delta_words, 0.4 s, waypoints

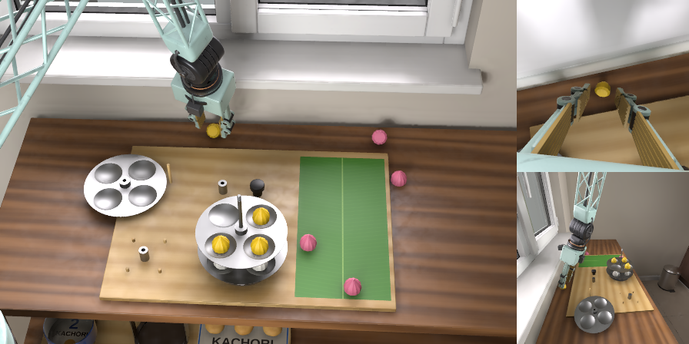R -145 1448 1451, 2 93 36, 92 13 -38, 54. Base. Camera 1509, -2 75 67, 100 2 0

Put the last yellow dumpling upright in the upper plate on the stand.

R right 1 down 24 away 11 tipaway 0 B500500500
